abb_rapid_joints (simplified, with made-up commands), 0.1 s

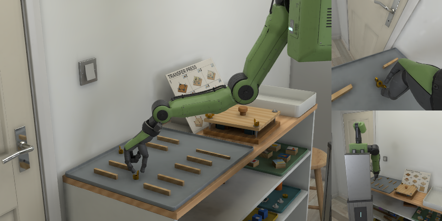R joints 23 2 59 -50 16, 597 -176 32, -7 13 -99, 97 -24 -10, 7, tips 15 31 125, 16 62 125, 6 44 74, -10 40 66. Torso joints 910. Base. Camera 631 1408 766, -8 -95 -31, -100 9 -2
MoveAbsJ [23.0,2.4,59.0,-50.4,16.1], v10, fine, tool0;
g_MoveTo 7.1;
Set_thumb [15.0,30.7,124.5];
Set_index [15.6,61.9,125.2];
Set_middle [6.5,43.6,73.9];
Set_ring [-9.5,40.3,66.0];
Set_torso [910.4];
Set_base [0.0,0.0,0.0];

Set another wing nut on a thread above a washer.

MoveAbsJ [23.4,2.4,57.1,-48.9,16.1], v80, fine, tool0;
g_MoveTo 7.6;
Set_thumb [14.9,30.8,124.5];
Set_index [14.9,62.7,124.8];
Set_middle [6.4,43.5,73.9];
Set_ring [-9.5,40.3,65.9];
